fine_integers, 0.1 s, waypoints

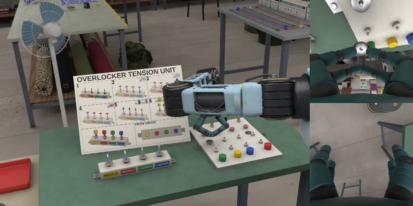R 361 -308 279, 0 0 -100, 0 100 0, 112, tips 19 -66 131, 19 66 131, -19 66 131, -19 -66 131. L 372 356 72, -51 -3 -86, 3 -100 2, 14, tips 19 15 109, 19 -15 109, -19 -6 108, -19 6 108. Base. Camera -801 492 770, 90 5 -42, 3 -100 -5
36085,-30800,27885,-7,-31391,-25,11170,1858,-6585,13116,1857,6570,13121,-1857,6570,13121,-1857,-6570,13121,37184,35576,7210,30044,379,-8299,1397,1856,1486,10864,1857,-1531,10863,-1857,-610,10808,-1857,603,10786,0,0,0

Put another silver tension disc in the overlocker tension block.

36095,-30780,27887,-8,-31406,-16,11170,1858,-6583,13116,1857,6567,13123,-1857,6567,13123,-1857,-6567,13123,35884,39487,9012,29089,5167,-7072,0,1856,1236,10719,1857,-1081,10623,-1857,-351,10642,-1857,344,10623,-9,5,0
